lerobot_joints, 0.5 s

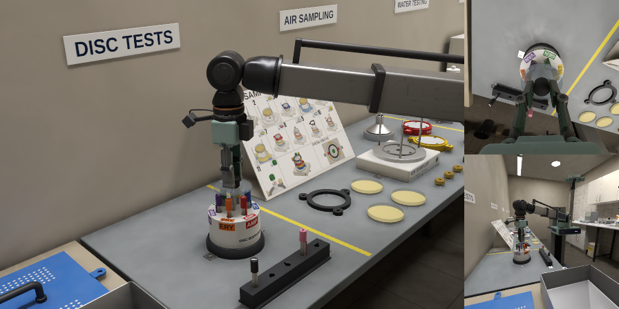R joints 52 97 154 154 0 -98 -167, 514 -603 162, 0 0 -100, -91 -42 0, 29. Torso joints 582. Base. Camera 1109 55 554, -63 -69 -36, -73 68 -4
{"j1.pos": 52.4, "j2.pos": 97.4, "j3.pos": 153.7, "j4.pos": 153.7, "j5.pos": 0.0, "j6.pos": -97.5, "j7.pos": -167.4, "grip.pos": 30, "t1.pos": 581.6, "forward.pos": 0.0, "left.pos": 0.0, "turn_left.pos": 0.0}

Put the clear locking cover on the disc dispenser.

{"j1.pos": 52.4, "j2.pos": 96.6, "j3.pos": 153.2, "j4.pos": 153.2, "j5.pos": 0.0, "j6.pos": -96.8, "j7.pos": -167.4, "grip.pos": 0, "t1.pos": 581.6, "forward.pos": 0.0, "left.pos": 0.0, "turn_left.pos": 0.0}
